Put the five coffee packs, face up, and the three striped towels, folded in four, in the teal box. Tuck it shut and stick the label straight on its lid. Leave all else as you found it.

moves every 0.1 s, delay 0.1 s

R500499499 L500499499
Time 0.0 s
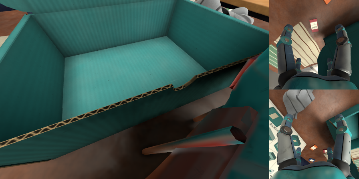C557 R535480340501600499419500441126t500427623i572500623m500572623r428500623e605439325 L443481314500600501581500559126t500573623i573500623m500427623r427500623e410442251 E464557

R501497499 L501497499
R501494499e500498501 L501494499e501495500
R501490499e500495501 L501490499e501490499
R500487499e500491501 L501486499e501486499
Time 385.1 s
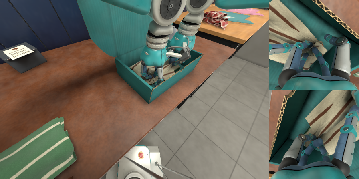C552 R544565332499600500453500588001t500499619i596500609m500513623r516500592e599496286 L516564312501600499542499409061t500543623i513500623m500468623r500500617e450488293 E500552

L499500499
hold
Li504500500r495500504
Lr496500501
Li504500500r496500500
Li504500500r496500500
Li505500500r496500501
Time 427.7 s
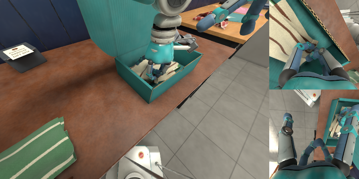C552 R548516284500600500505500600093t500423622i596500609m500530623r516500592e619473280 L520560308504600494565493424064t500480596i508500620m500403607r494500619e450486294 E500552

Rt500499500 Lt500500499
hold
hold
Rt500501500
Lt500500501
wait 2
Rt500499500
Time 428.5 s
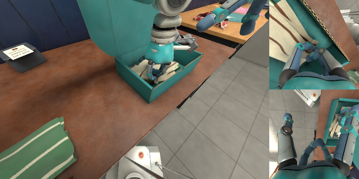C552 R548516284500600500505500600093t500423622i596500609m500530623r516500592e619473280 L520560308504600494565493424064t500480597i508500620m500403607r494500619e450486294 E500552

Lt500500499
hold
Rt500501500
hold
Lt500501501
Rt500499500
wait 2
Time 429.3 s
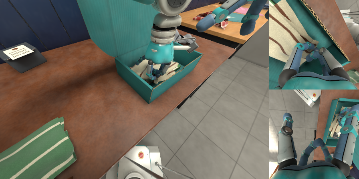C552 R548516284500600500505500600093t500423622i596500609m500530623r516500592e619473280 L520560308504600494565493424065t500481597i508500620m500403607r494500619e450486294 E500552

Rt500501500 Lt500499499
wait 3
Rt500499500 Lt500500501
hold
hold
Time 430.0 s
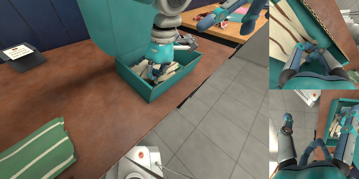C552 R548516284500600500505500600093t500423622i596500609m500530623r516500592e619473280 L520560308504600494565493424064t500480596i508500620m500403607r494500619e450486294 E500552

Rt500501500
Lt500500499
hold
hold
Rt500499500
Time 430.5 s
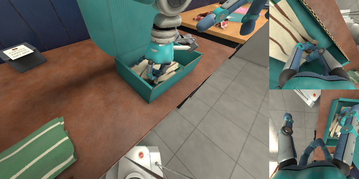C552 R548516284500600500505500600093t500423622i596500609m500530623r516500592e619473280 L520560308504600494565493424064t500480596i508500620m500403607r494500619e450486294 E500552

Lt500500501
hold
Rt500501500
hold
Lt500500499
hold
Rt500499500
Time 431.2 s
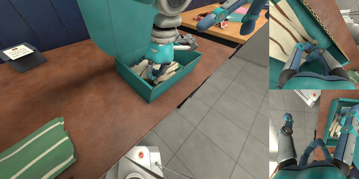C552 R548516284500600500505500600093t500423622i596500609m500530623r516500592e619473280 L520560308504600494565493424064t500480596i508500620m500403607r494500619e450486294 E500552

hold
L500498499
Rt500501500 L499494500t500501501
L499487501
L498480501t500500501
L497474501t500500499
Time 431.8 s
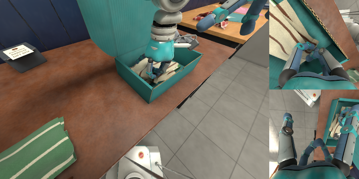C552 R548516284500600500505500600092t500424622i596500609m500530623r516500592e619473280 L520556309504600494565493424065t500481597i508500620m500403607r494500619e449483295 E500552

Rt500499500 L497469501
L496465502
L496463501
Rt500501500 L497462500
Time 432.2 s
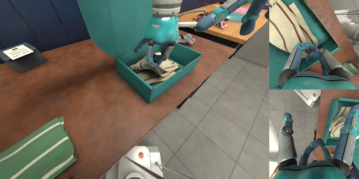C552 R548516284500600500505500600093t500423622i596500609m500530623r516500592e619473280 L518543310504600494565493424065t500481596i508500620m500403607r494500619e445475297 E500552

L496462500501500500500t500500501
L496463500
Rt500499500 L495463499502499500500t500500498
L495463498503499500500
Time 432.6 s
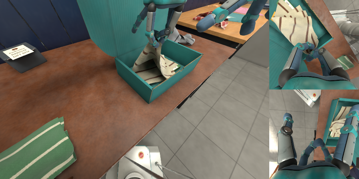C552 R548516284500600500505500600092t500424622i596500609m500530623r516500592e619473280 L517526310505600496565494424065t500481596i508500620m500403607r494500619e442466299 E500552

L495463498503500500500
Rt500501500 L495463497503500501500
L494463496504500500500t500500501
L493463496505500500500
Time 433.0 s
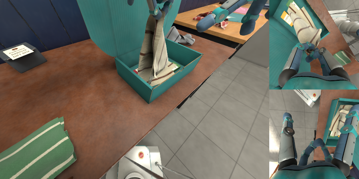C552 R548516284500600500505500600092t500424623i596500609m500530623r516500592e619473280 L514510309504600501566498425065t500481594i508500620m500403607r494500619e439456299 E500552

L493463496505500500500t500500502
Rt500499500 L493463495506500501500t500500502
L493463494506500501500
L493464494506500500500
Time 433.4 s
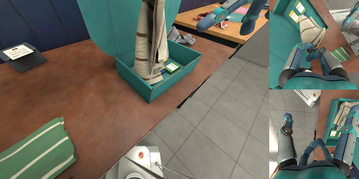C552 R548516284500600500505500600093t500423622i596500609m500530623r516500592e619473280 L511495308504599510566505425065t500481596i508500620m500403607r494500619e436445297 E500552

Rt500501500 L493467495506500500500t500500499
L494472494506500500500
L496478495504500500500
L497485496503500501500
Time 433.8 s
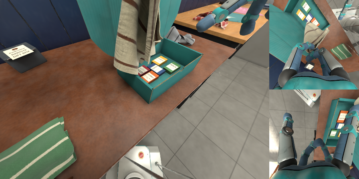C552 R548516284500600500505500600092t500424622i596500609m500530623r516500592e619473280 L508481306505598519566511426065t500481596i508500620m500403607r494500619e434438295 E500552

Rt500499500 L498491498t500500501
hold
hold
Rt500501500 Lt500500498
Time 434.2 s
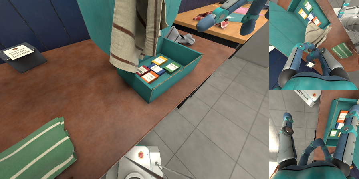C552 R548516284500600500505500600093t500423622i596500609m500530623r516500592e619473280 L507479305504598520566513426065t500481597i508500620m500403607r494500619e433436295 E500552

hold
hold
hold
Rt500499500
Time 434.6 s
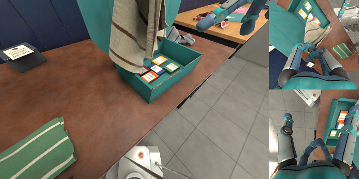C552 R548516284500600500505500600092t500424622i596500609m500530623r516500592e619473280 L507479305504598520566513426065t500481594i508500620m500403607r494500619e434436295 E500552

L500498499t500500501
Lt500500502
Rt500501500 Lt500500502
hold
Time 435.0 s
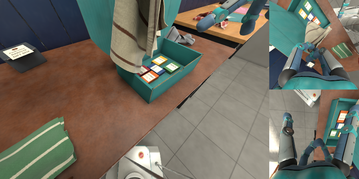C552 R548516284500600500505500600093t500423622i596500609m500530623r516500592e619473280 L507479305504598520566513426065t500481596i508500620m500403607r494500619e434436295 E500552

hold
Rt500499500 Lt500500499
B500500503
B500500506
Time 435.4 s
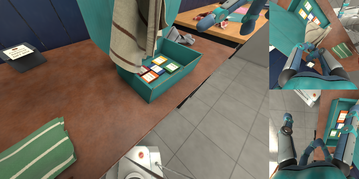C552 R548516284500600500505500600093t500423622i596500609m500530623r516500592e619473280 L507479305504598520566513426065t500481596i508500620m500403607r494500619e434436295 E500552

Rt500501500 B500500507
Lt500500501
B500501504
B500501505
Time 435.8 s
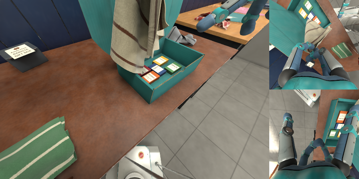C552 R548516284500600500505500600092t500424623i596500609m500530623r516500592e619473280 L507479305504598520566513426065t500481596i508500620m500403607r494500619e433436294 E500552

Rt500499500 Lt500500498 B500501506
B500501507
B500501509
Rt500501500 B500502511
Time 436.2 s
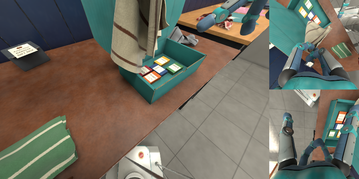C552 R548516284500600500505500600093t500423622i596500609m500530623r516500592e619473280 L507478305504598520566513426065t500481595i508500620m500403607r494500619e433436294 E500552

B500502512
Lt500500501 B500503513
Lt500500502 B500503514
Rt500499500 Lt500500502 B500504515
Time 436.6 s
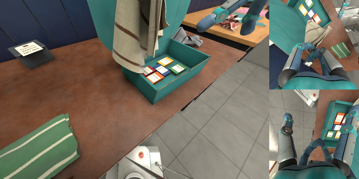C552 R548516284500600500505500600092t500424622i596500609m500530623r516500592e619473281 L507478305504598520566513426065t500481595i508500620m500403607r494500619e433436294 E500552

B500504516
B500505517
Rt500501500 Lt500500499 B499506517
B499507516
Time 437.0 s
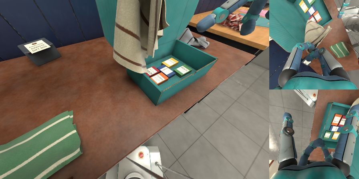C552 R548516284500600500505500600093t500423622i596500609m500530623r516500592e619473281 L507478305504598520566513426065t500481597i508500620m500403607r494500619e433436294 E500552

B499507517
B498508516
Rt500499500 Lt500500501 B498509517
B498509519
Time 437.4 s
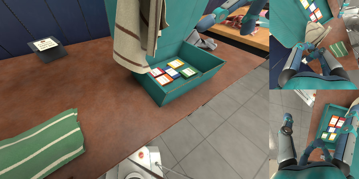C552 R548516284500600500505500600092t500424622i596500609m500530623r516500592e619473281 L507479305504598520566513426065t500481596i508500620m500403607r494500619e433436294 E500552

B498510516
Rt500501500 Lt500500498 B498511516
B498512515
B497513514
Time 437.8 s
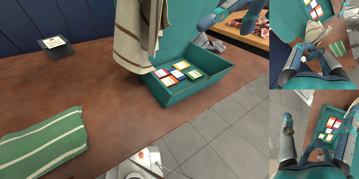C552 R548516284500600500505500600092t500424623i596500609m500530623r516500592e619473281 L507479305504598520566513426065t500481595i508500620m500403607r494500619e433436294 E500552

B497513513
Rt500499500 B497514514
Lt500500501 B497515511
Lt500500502 B497515510
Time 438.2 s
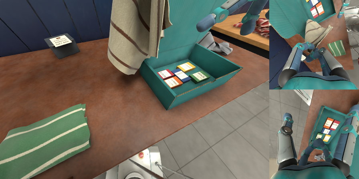C552 R548516284500600500505500600093t500423622i596500609m500530623r516500592e619473281 L507479305504598520566513426065t500481594i508500620m500403607r494500619e433436294 E500552

Rt500501500 Lt500500502 B497516508
B497516506
B497516505
Rt500499500 Lt500500499
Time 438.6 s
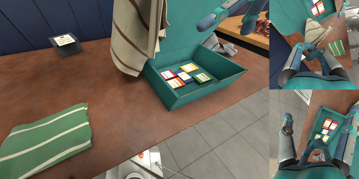C552 R548516284500600500505500600092t500424622i596500609m500530623r516500592e619473280 L507479305504598520566513426065t500481597i508500620m500403607r494500619e433436294 E500552

hold
B497517500
Rt500501500 B497517501
L499499500t500500501 B497517501
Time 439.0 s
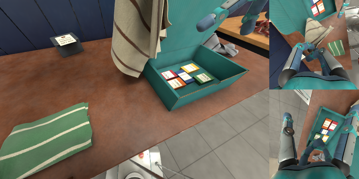C552 R548516284500600500505500600093t500423622i596500609m500530623r516500592e619473280 L507478305504598520566513426065t500481596i508500620m500403607r494500619e434436295 E500552

B497517502
B497517502
Rt500499500 Lt500500498 B497517503
B497517504
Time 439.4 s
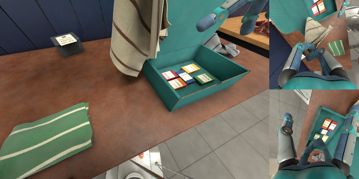C552 R548516284500600500505500600092t500424622i596500609m500530623r516500592e619473280 L507479305504598520566513426065t500481597i508500620m500403607r494500619e433436295 E500552

B496518504
Rt500501500 B496518505
B497518507
R499499500 Lt500500501 B497518507
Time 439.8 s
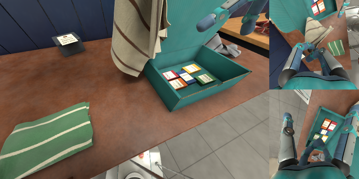C552 R548516284500600500505500600092t500424623i596500609m500530623r516500592e619473281 L507478305504598520566513426065t500481594i508500620m500403607r494500619e433436295 E500552

Lt500500502 B497519506
Rt500499500 Lt500500502 B496519506
B496519506
B497519508
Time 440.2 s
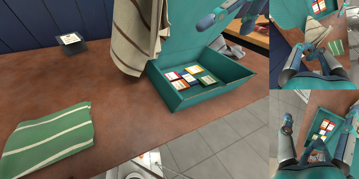C552 R548516284500600500505500600093t500423622i596500609m500530623r516500592e619473281 L507478305504598520566513426065t500481597i508500620m500403607r494500619e433436294 E500552

Rt500501500 Lt500500499 B497520508
B496520507
B496520508
B497521510
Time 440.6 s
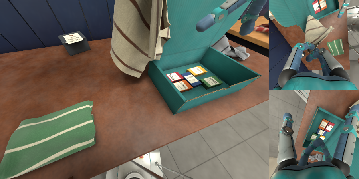C552 R548516284500600500505500600092t500424622i596500609m500530623r516500592e619473281 L507479305504598520566513426065t500481596i508500620m500403607r494500619e433436294 E500552

Rt500499500 Lt500500501 B497521509
B496522507
B496522508
Rt500501500 Lt500500498 B496522511
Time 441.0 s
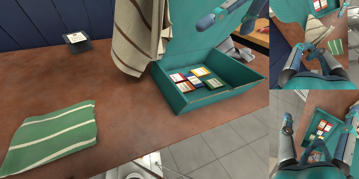C552 R548516284500600500505500600093t500423622i596500609m500530623r516500592e619473281 L507479305504598520566513426065t500481597i508500620m500403607r494500619e433436294 E500552

B496523509
B496523510
B496524509
Rt500499500 B496524509
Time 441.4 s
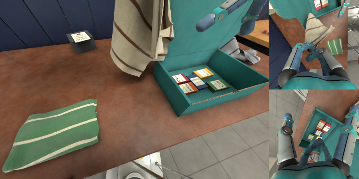C552 R548516284500600500505500600092t500424622i596500609m500530623r516500592e619473280 L507479305504598520566513426065t500481595i508500620m500403607r494500619e433436294 E500552

Lt500500501 B496525508
Lt500500502 B496525508
Lt500500502 B496525508
Rt500501500 B496526508
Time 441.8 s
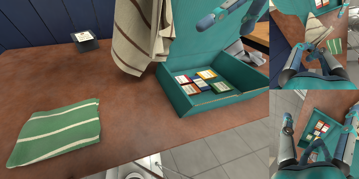C552 R548516284500600500505500600093t500423622i596500609m500530623r516500592e619473280 L507479305504598520566513426065t500481596i508500620m500403607r494500619e433436294 E500552

B496526507
Lt500500499 B496527507
Rt500499500 B496527506
B495527506
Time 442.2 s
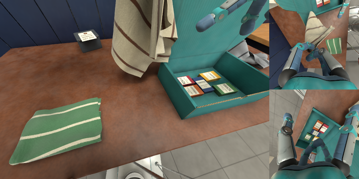C552 R548516284500600500505500600092t500424622i596500609m500530623r516500592e619473280 L507479305504598520566513426064t500481596i508500620m500403607r494500619e433436294 E500552

B495528506
Rt500501500 Lt500500501 B496528508
B496528505
Rt500501500 B495529502
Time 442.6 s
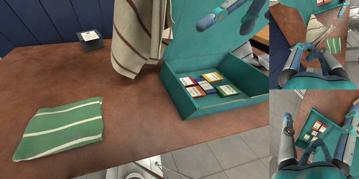C552 R548516284500600500505500600092t500424623i596500609m500530623r516500592e619473280 L507479305504598520566513426065t500481596i508500620m500403607r494500619e433436295 E500552

Lt500500498 B495529502
Rt500499500 B496529504
B496529504
hold
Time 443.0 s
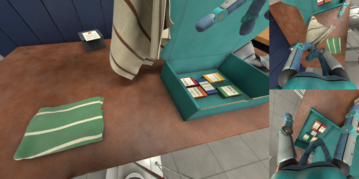C552 R548516284500600500505500600093t500424622i596500609m500530623r516500592e619473280 L507479305504598520566513426064t500481595i508500620m500403607r494500619e433436294 E500552

Rt500501500 Lt500500501 B495530500
hold
Lt500500502 B495530501
B495530510
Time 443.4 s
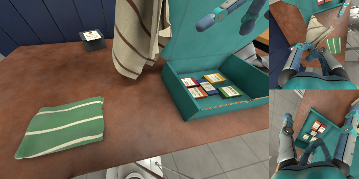C552 R548516284500600500505500600092t500425623i596500609m500530623r516500592e619473280 L507478305504598520566513426064t500481596i508500620m500403607r494500619e433436295 E500552

Rt500499500 B495530526
B496530543
R498499500 L498499499t500500499 B496532551
Rt500501500 Lt500500498 B496533547
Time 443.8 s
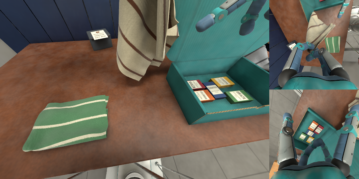C552 R548516284500600501505499600093t500423622i596500609m500530623r516500592e618474283 L507478305504598521566513426065t500481597i508500620m500403607r494500619e432436294 E500552

Lt500500499 B496535540
B497537526
Lt500500501
R500498498t500499500 Lt500500501
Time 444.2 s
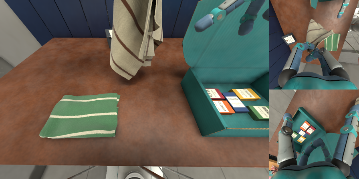C552 R548516284501600500505500600092t500425623i596500609m500530623r516500592e619474280 L507479305504598520566513426064t500481595i508500620m500403607r494500619e433436295 E500552

R501498497 Lt500500501
hold
Rt500501500 Lt500500499
L500499501
